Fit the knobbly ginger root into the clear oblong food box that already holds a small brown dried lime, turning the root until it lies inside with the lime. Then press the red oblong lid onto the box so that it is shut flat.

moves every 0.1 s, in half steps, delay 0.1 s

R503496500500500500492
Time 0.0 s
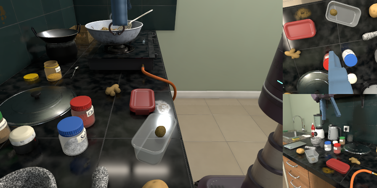C531 R486518368499600500498500400116e541419376

R499508508500502500500
R493522522498506501500
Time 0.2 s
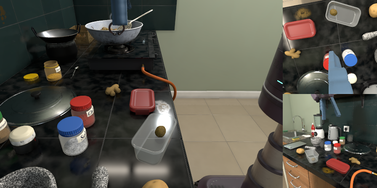C531 R486519369499600500498500400108e540419377

R485540537497510503500
R477554550495514504500
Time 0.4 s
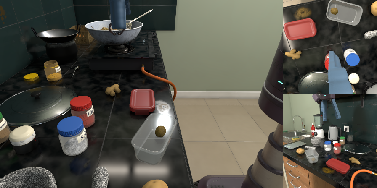C531 R484523373499600499494499400108e538422379

R474564558495518507500
R472568562495520507500
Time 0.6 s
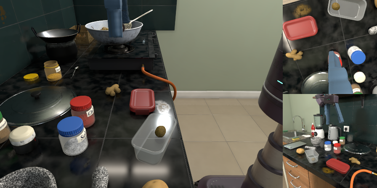C531 R480531379498600497487497401108e535428384

R472568562495518507500
R472568562495518507500
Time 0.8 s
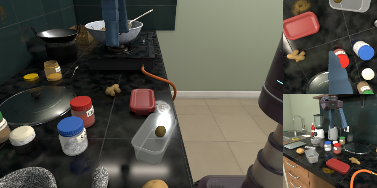C531 R478537384497600495482495402108e534431387

R472566562495520507500
R471568560497520508500
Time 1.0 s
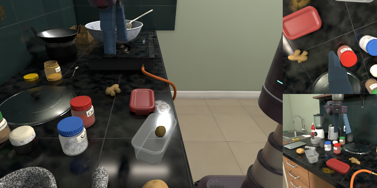C531 R474545390495600493475492403108e531437392

R469568562495518510500
R470568563494518508500
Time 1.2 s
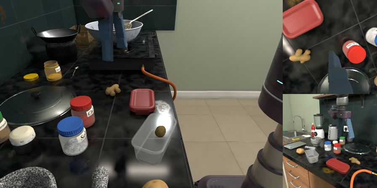C531 R470555399493599491467489406108e527449399

R469568562495520507500
R468568563497520508500
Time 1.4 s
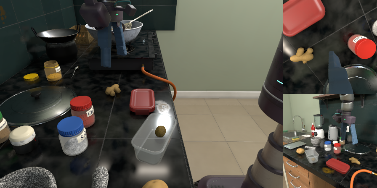C531 R467560404492599489462487408108e526453401

R471572558497518508500
R475576551495516507500
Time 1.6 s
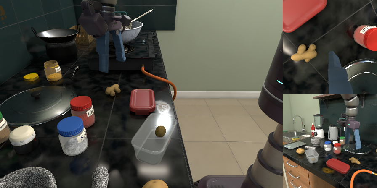C531 R463571412490599488455484412108e523468407

R480574538497512505500
R489566523500508506500
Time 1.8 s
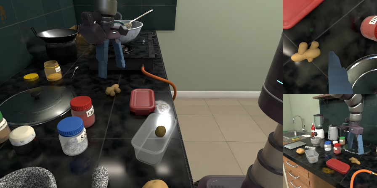C531 R461579416489598487451483415108e521479411

R492550509
R497532503
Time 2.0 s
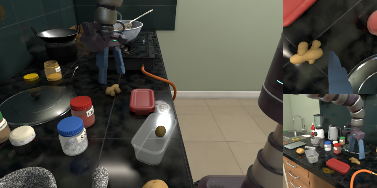C531 R460586418488598487450482415108e521485412

R499514498
R500500497
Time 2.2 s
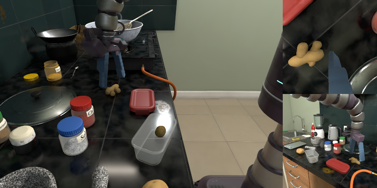C531 R460588418487598487450482415108e521487412

hold
hold
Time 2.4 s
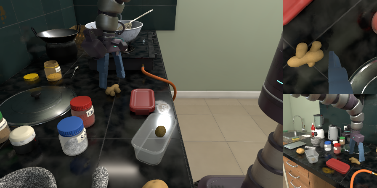C531 R459588418486598487450482415108e521486411

hold
hold
hold
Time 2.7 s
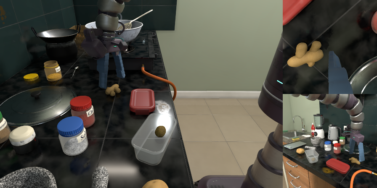C531 R459588418486598487450482415108e521486411

R503494500
hold
hold
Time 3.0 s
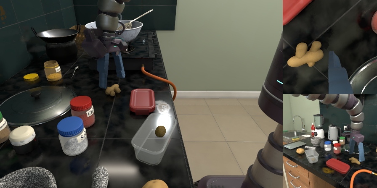C531 R460588418486598487450482415108e521486411

hold
R509514498495500497500
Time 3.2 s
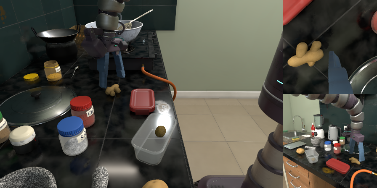C531 R460588418486598487450482415108e521486411

R514530495490498495500e496544532
R513534499492498497500e499534533
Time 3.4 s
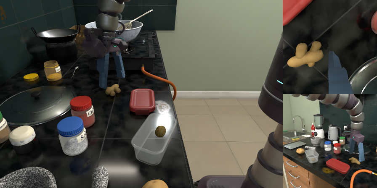C531 R461591418488598485450481416108e521490414

R507528499e500526521
R506524500e499528517
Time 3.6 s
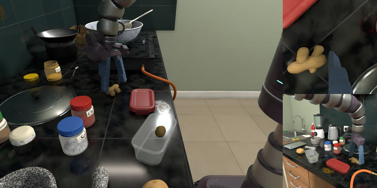C531 R461593418489598483450480416108e521491416

R506518500
hold
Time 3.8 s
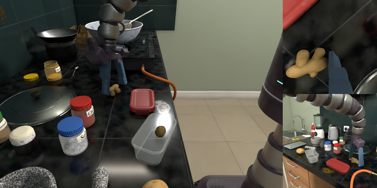C531 R462597418490598482450479416108e521494418

R502498499
R500496500500500500500
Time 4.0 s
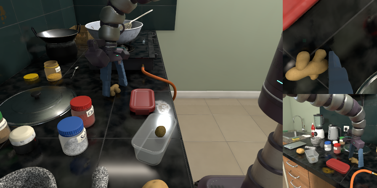C531 R462598418489598482450479416108e521494418

R502498499500500500473
hold
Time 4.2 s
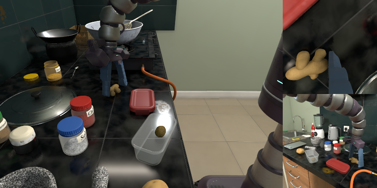C531 R462598418489598482450479416108e521494418

R502494499
R500496497
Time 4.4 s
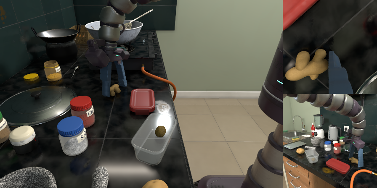C531 R462598418489598482450480416094e521494418

hold
R502498499
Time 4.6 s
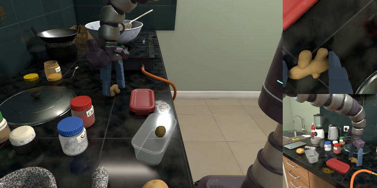C531 R462598418490598483450480416089e521494417

R502498499498500501492
hold
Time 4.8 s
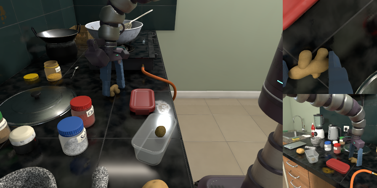C531 R462598418490598482450480416089e521494417

hold
R502476499
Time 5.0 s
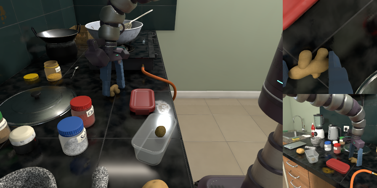C531 R462598418489598482450480416089e521494417

R503452497
R506428492
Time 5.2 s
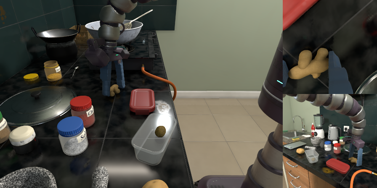C531 R462596418489598482450479416088e521492418

R510418481502498496500
R523432456505496493500
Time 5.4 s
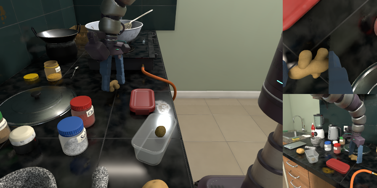C531 R462589417487598482450478416089e521483417

R534448433506494495500
R542462418508492493500
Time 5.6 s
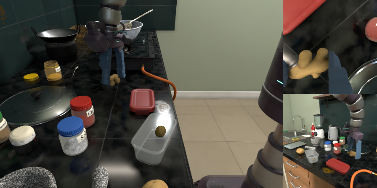C531 R465581411489598484451480415088e523468411

R544472411509492492500
R546484409509492492500
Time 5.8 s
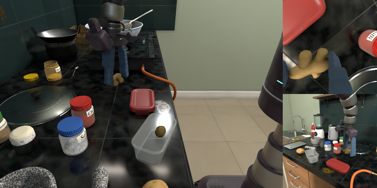C531 R469578404490598486453483414089e524464408

R546492407509490492500
R549498407509490489500
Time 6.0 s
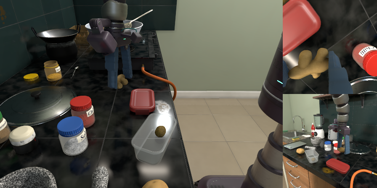C531 R474576394492599489455487412088e525459399

R547500408509492492500
R546498409509490492500
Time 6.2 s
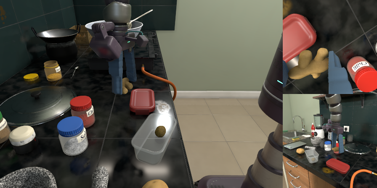C531 R481577382496600494458493409088e526456386

R549500407509490492500
R547502408509492492500
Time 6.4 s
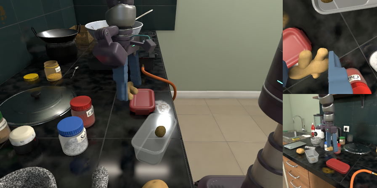C531 R486577372499600498462498408088e528455376

R547502408509490492500
R546502409508490493500
